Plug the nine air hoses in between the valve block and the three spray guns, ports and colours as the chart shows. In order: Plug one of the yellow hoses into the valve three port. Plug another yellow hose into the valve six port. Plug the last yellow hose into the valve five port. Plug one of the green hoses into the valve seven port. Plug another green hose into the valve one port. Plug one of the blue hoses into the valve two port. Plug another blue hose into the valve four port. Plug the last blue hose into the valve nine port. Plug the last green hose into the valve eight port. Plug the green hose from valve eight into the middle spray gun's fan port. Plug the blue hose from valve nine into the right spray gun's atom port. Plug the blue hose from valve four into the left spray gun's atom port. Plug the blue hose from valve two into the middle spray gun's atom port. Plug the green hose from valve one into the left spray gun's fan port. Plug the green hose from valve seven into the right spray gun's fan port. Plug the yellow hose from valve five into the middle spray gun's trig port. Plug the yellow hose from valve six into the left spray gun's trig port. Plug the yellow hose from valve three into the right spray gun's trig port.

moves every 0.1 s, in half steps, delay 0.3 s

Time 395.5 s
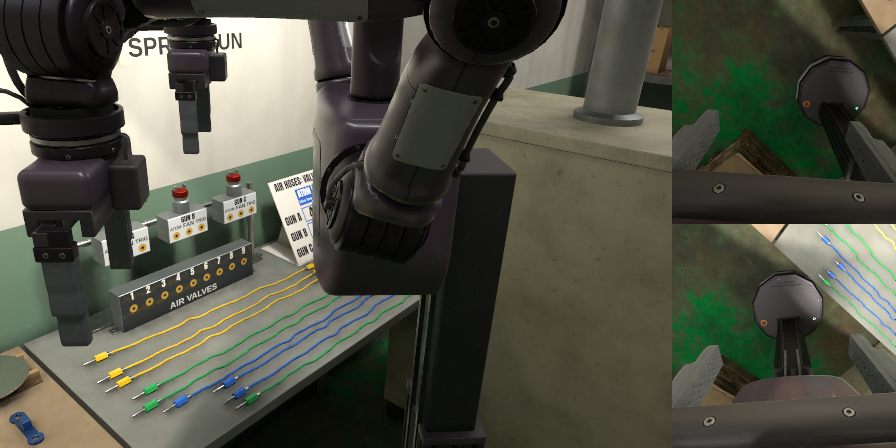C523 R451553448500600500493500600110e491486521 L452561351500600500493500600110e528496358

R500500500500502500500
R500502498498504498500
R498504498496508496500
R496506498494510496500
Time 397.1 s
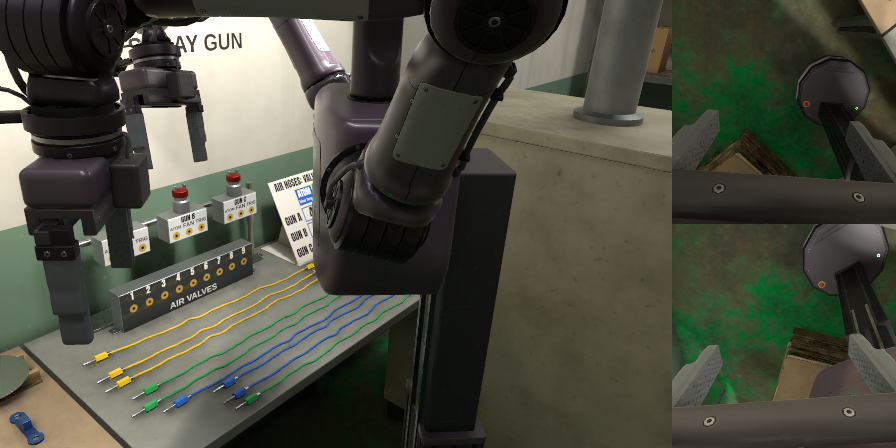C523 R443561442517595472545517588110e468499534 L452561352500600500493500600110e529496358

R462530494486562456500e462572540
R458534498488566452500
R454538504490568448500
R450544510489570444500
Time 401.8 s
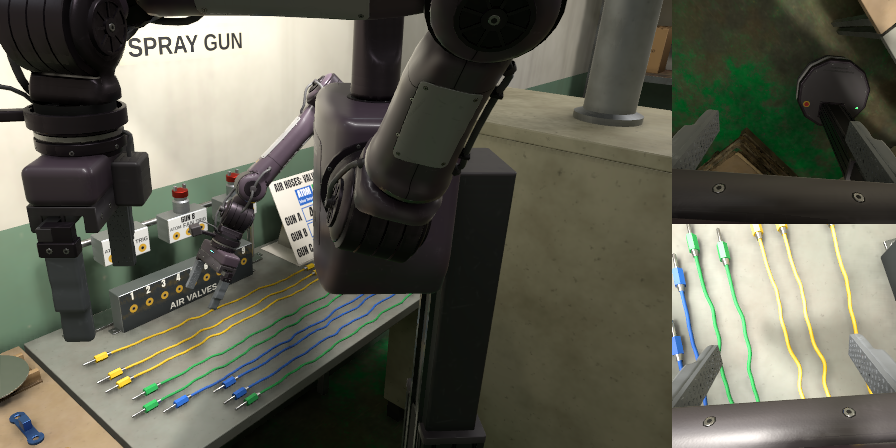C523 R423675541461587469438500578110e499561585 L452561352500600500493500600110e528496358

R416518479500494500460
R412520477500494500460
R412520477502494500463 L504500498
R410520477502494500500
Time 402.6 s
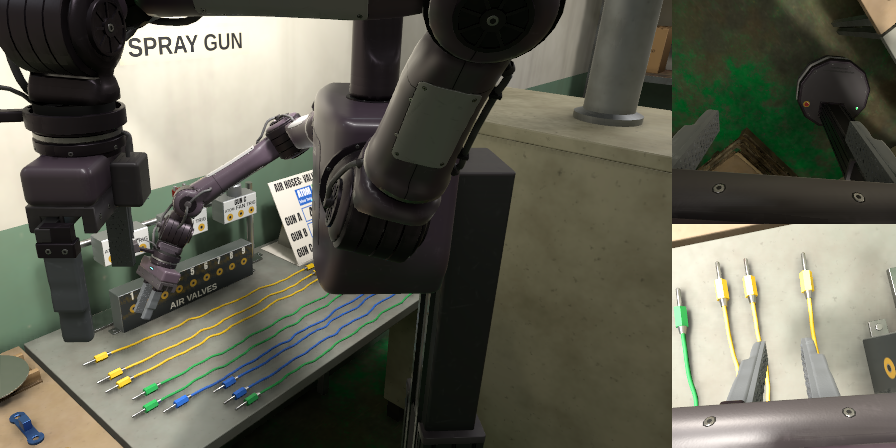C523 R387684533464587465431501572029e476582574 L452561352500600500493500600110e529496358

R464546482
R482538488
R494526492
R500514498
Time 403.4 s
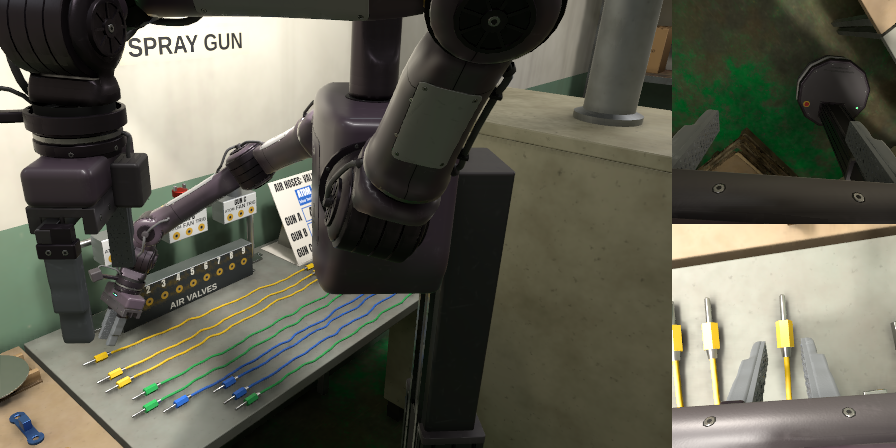C523 R369698527465587464428500570029e456594552 L452561352500600500493500600110e529496358

hold
R504498502
hold
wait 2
R498510494
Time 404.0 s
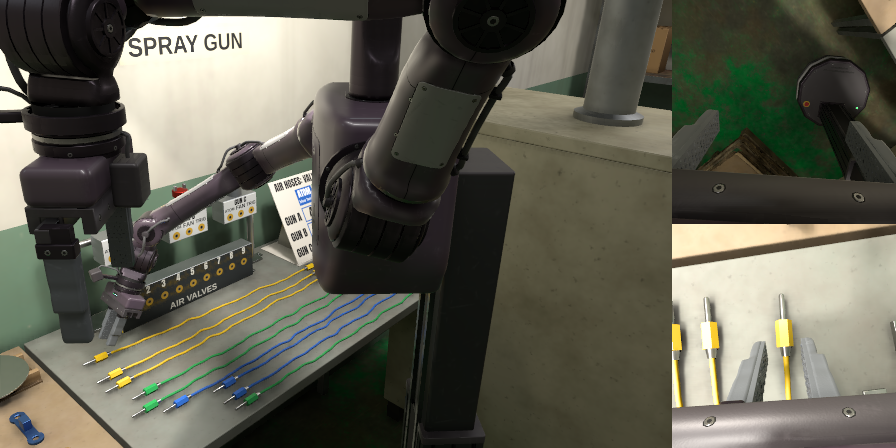C523 R369698527465587464428500570029e456594552 L452561352500600500493500600110e529496358

R494522490
R492530486
R490532486
R490528486
R494518492
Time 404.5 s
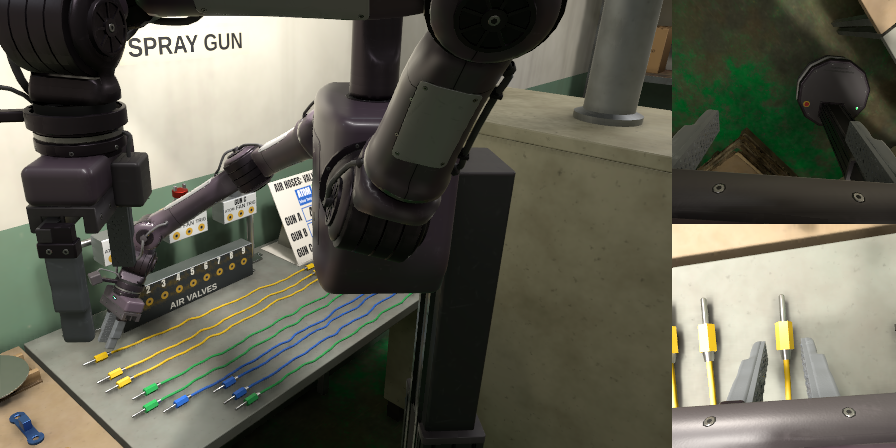C523 R369701526466587464428500570029e455596549 L452561352500600500493500600110e529496358

R498506496
hold
hold
R506496500498500500471
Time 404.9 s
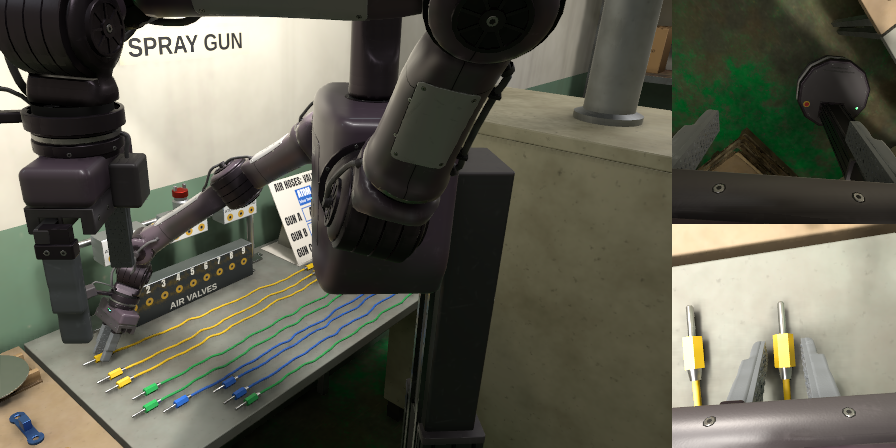C523 R366707523466587464428500570029e450600536 L452561352500600500493500600110e529496358

hold
hold
hold
hold
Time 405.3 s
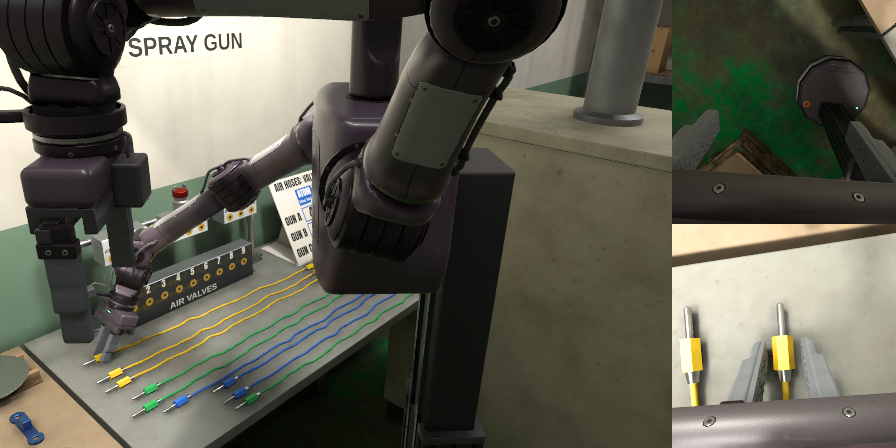C523 R366708523466587464428501570029e450600534 L452561352500600500493500600110e529496358

hold
hold
hold
hold
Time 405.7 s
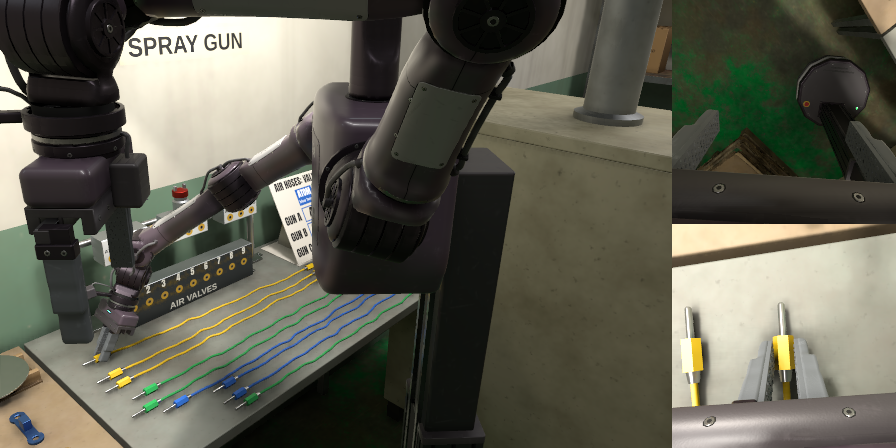C523 R366708523466586463428501570017e450600534 L452561352500600500493500600110e529496358

hold
R506494500
hold
R506496500
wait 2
R506480498
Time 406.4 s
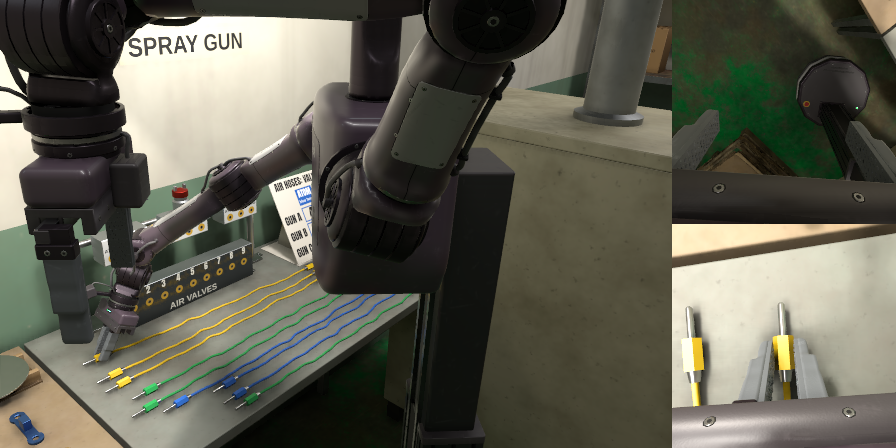C523 R366707523466587464428501570017e450600536 L452561352500600500493500600110e529496358

R510464496500498500500
R524452492500502500500
R536448484500506500500
R546444488500512500500
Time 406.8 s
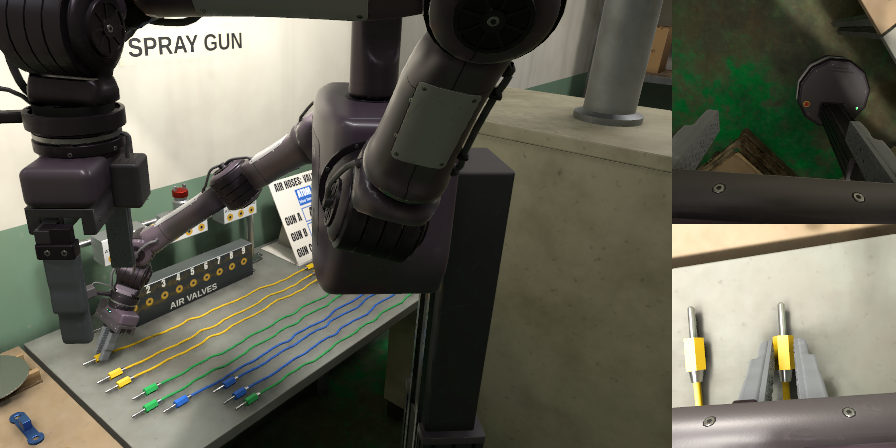C523 R366706523466586464428501570017e451599538 L452561352500600500493500600110e529496358

R556446493498524500500
R554458506498532502500
R542476520498536502500
R532490530500536500500
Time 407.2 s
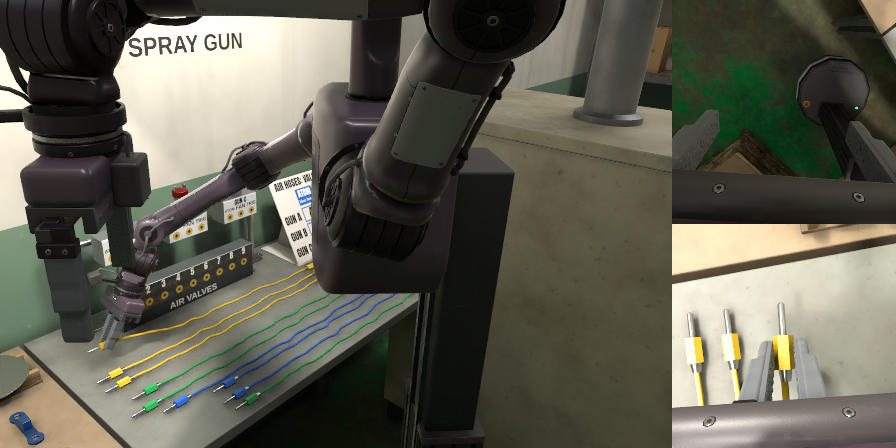C523 R373695521464587466432500573017e461594557 L452561352500600500493500600110e529496358

R528496536500536500500
R528496536500538500500
R530494536500538500500
R530492536500536500500
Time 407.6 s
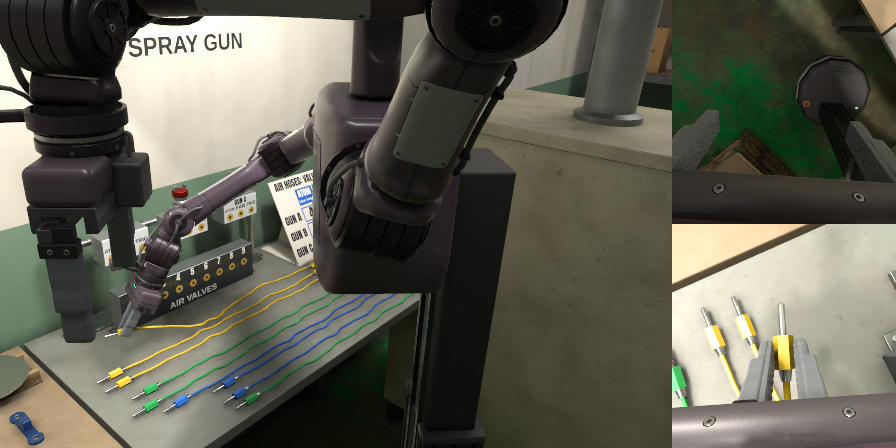C523 R382689525456586477453500588017e473591568 L453561352500600500493500600110e529496358

R532494536500536500500
R532496536500538500500
R532496536500538500500
R530494538500536500500
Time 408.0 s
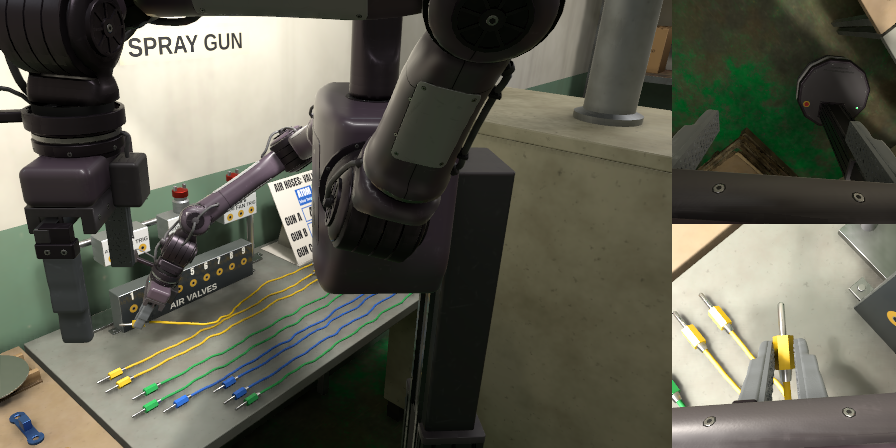C523 R387689532451586488477500597017e479589573 L452561352500600500493500600110e529496358

R530494538500536500500
R534494538500538500500
R534494536500538500500
R534494536500538500500
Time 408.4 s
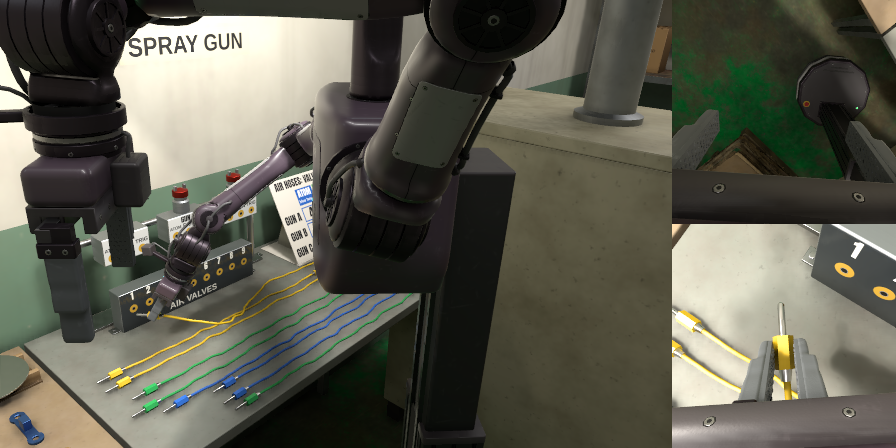C523 R395688541450586504509500600017e484587576 L452561352500600500493500600110e529496358

R534494536502538500500
R532496538502536500500
R530498538500536500500
R514510540500532500500
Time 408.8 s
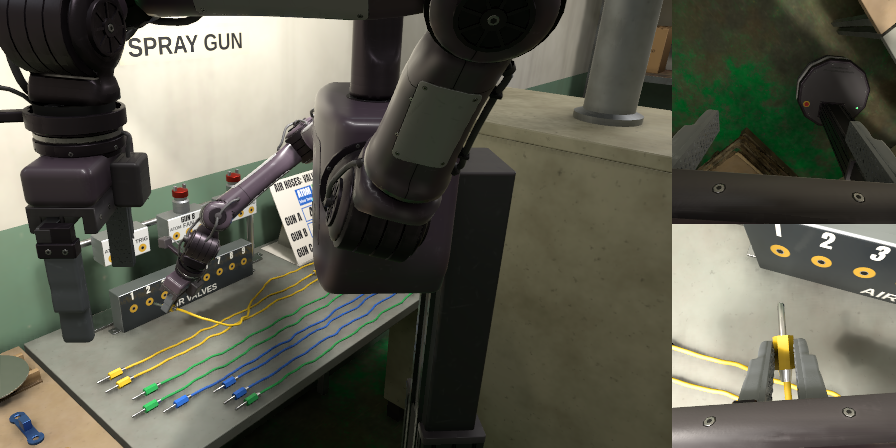C523 R402687549453587518537501593017e487585578 L452561352500600500493500600110e529496358

R492530544500522500500
R480538536500512500500
R478530526500504500500
R486516514
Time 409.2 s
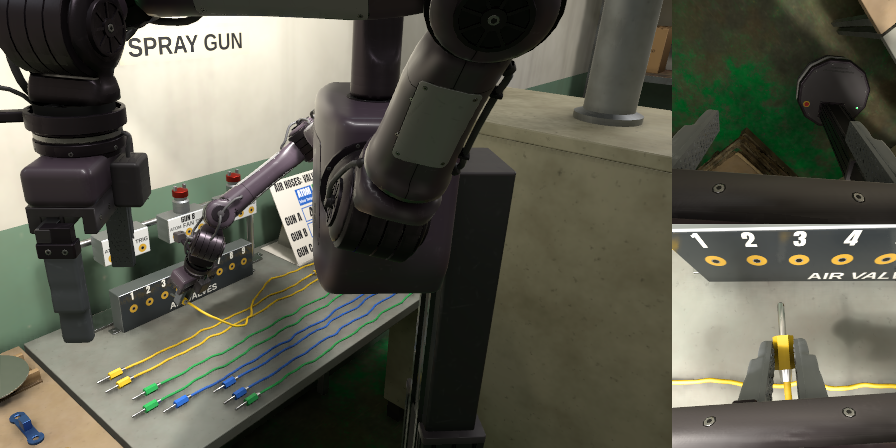C523 R407686556459586529558501581017e489585578 L452561352500600500493500600110e528496358

R496504504
hold
hold
hold
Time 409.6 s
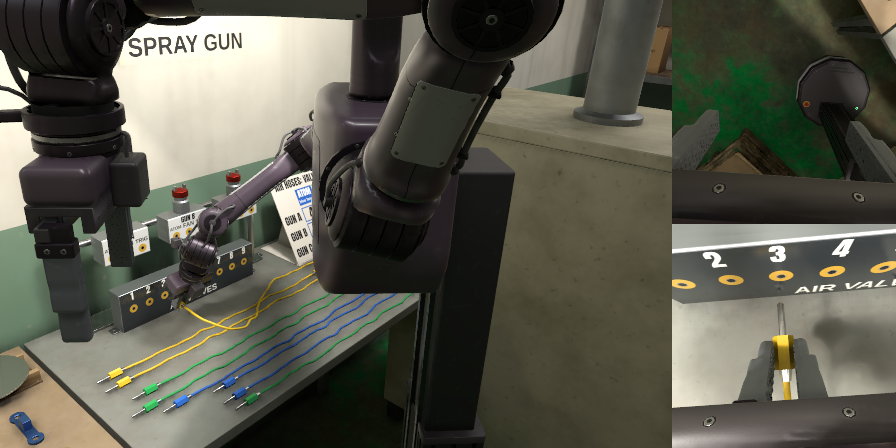C523 R403694564462587532565500576017e487590575 L452561352500600500493500600110e528496358

hold
R500500500
R498500500
R498500498
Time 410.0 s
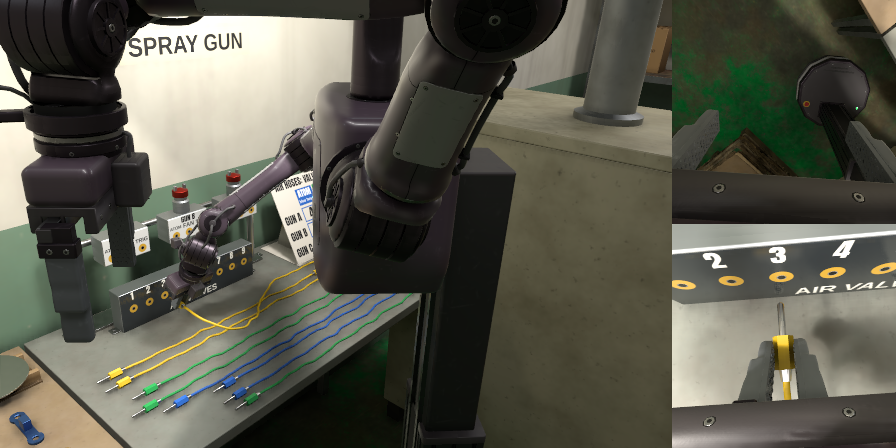C523 R403694564461586532564500577017e487590575 L452561352500600500493500600110e529496358

hold
R502498500
hold
hold
